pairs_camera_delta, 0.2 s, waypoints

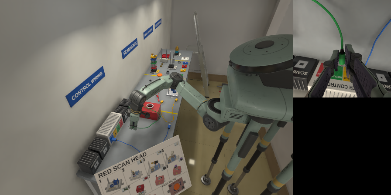R -83 182 962, -15 73 66, -13 65 -75, 13. Base. Camera 1672, -5 -79 -61

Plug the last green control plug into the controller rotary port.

position x=-34 y=+19 z=+29 rotation rx=-2.8 ry=+9.4 rz=+1.2 grip=-13 | base forward=+0 left=+0 turn_left=+0.0
